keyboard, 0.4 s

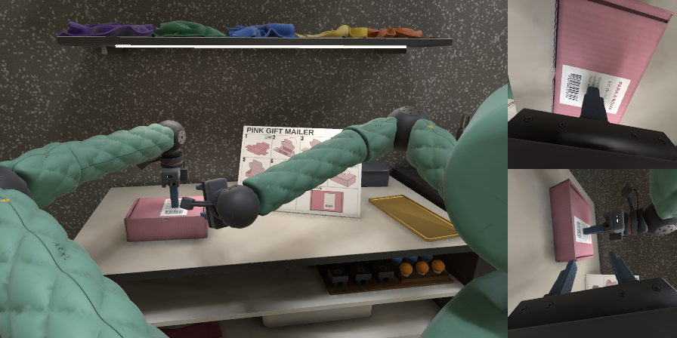R -132 353 794, -48 30 82, -15 -95 26, 60. L -239 419 925, -1 100 1, -9 -1 100, 0. Base. Camera 505, 0 32 95, 100 0 0

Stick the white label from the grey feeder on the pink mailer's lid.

R> d37 r11 w6 k5 l3 L> d1 r11 s1 B 0 0 0.1
